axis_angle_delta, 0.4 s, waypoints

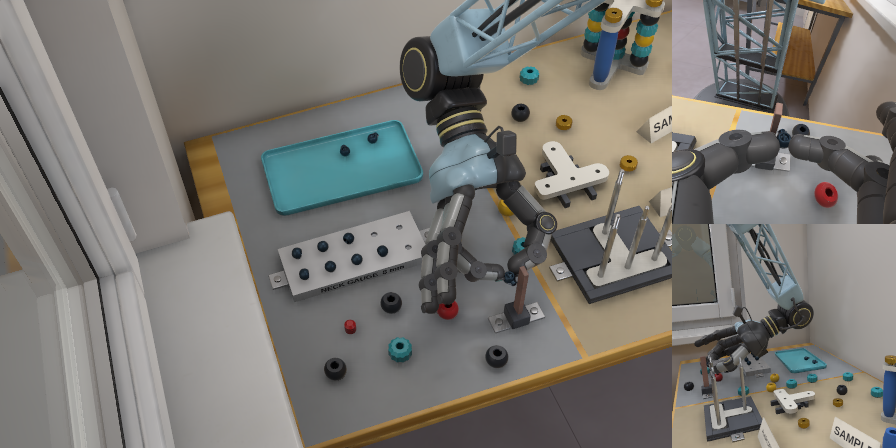R 501 208 859, -90 -6 -44, -14 98 16, 7, tips 0 -16 158, 30 95 176, 0 14 160, -30 95 176. Base. Camera -47 462 1715, 62 -6 -78, -19 -98 -8

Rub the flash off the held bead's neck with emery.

position: -0.3 -0.2 1.1; rotation: -0.13 0.93 0.36 0.2; gripper: 0.0; thumb: 0.0 0.9 -0.5; index: 0.0 0.0 0.0; middle: 0.0 -1.5 -0.9; ring: 0.0 0.0 0.0
base: 0.0 0.0 0.0
